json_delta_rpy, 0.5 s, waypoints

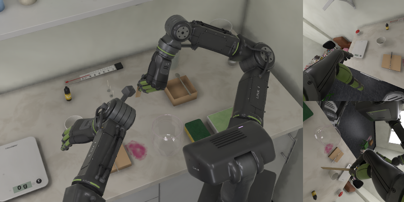R 381 -322 1186, 71 10 -69, -48 79 -38, 0, tips 16 39 124, 17 52 125, 7 45 63, -11 43 56, -22 42 50. L 422 -60 1195, 0 0 -100, -100 0 0, 96, tips 15 12 123, 21 -106 124, 4 -106 125, -13 -107 122, -28 -104 102. Camera 16 501 2148, 25 -61 -75, -93 -37 -1

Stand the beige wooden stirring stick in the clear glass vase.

{"right": {"position": {"x": -49.8, "y": 2.3, "z": 21.4}, "rotation": {"roll": 10.7, "pitch": 6.6, "yaw": -1.7}, "thumb": {"thumb_x": 1.6, "thumb_y": 9.0, "thumb_z": -3.0}, "index": {"index_x": 1.5, "index_y": -9.1, "index_z": -3.4}, "ring": {"ring_x": -0.2, "ring_y": 0.2, "ring_z": -0.1}, "little": {"little_x": 0.4, "little_y": 0.0, "little_z": -0.1}}, "left": {"position": {"x": 0.1, "y": 0.2, "z": 0.0}, "rotation": {"roll": 0.0, "pitch": -0.1, "yaw": 0.0}}}
